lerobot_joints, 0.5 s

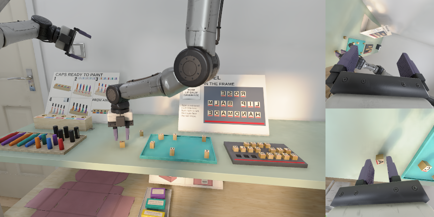R joints 4 2 -81 78 4 -76 45, 129 86 847, 0 1 -100, 56 -83 0, 32. L joints -42 11 40 136 92 -74 23, 224 327 1194, 62 -66 -42, 27 -32 91, 94. Torso joints 723. Base. Camera -434 -331 1151, 89 38 -27, 39 -92 0
{"right_j1.pos": 3.9, "right_j2.pos": 2.3, "right_j3.pos": -80.6, "right_j4.pos": 78.0, "right_j5.pos": 4.3, "right_j6.pos": -76.1, "right_j7.pos": 45.3, "right_grip.pos": 34, "left_j1.pos": -41.8, "left_j2.pos": 11.0, "left_j3.pos": 40.2, "left_j4.pos": 136.2, "left_j5.pos": 92.3, "left_j6.pos": -74.3, "left_j7.pos": 22.5, "left_grip.pos": 100, "t1.pos": 723.5, "forward.pos": 0.0, "left.pos": 0.0, "turn_left.pos": 0.0}

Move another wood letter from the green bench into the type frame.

{"right_j1.pos": 3.8, "right_j2.pos": 0.9, "right_j3.pos": -80.5, "right_j4.pos": 72.5, "right_j5.pos": 4.1, "right_j6.pos": -71.9, "right_j7.pos": 44.9, "right_grip.pos": 9, "left_j1.pos": -41.8, "left_j2.pos": 11.0, "left_j3.pos": 40.2, "left_j4.pos": 136.2, "left_j5.pos": 92.3, "left_j6.pos": -74.3, "left_j7.pos": 22.5, "left_grip.pos": 100, "t1.pos": 723.5, "forward.pos": -0.2, "left.pos": 0.1, "turn_left.pos": 0.0}
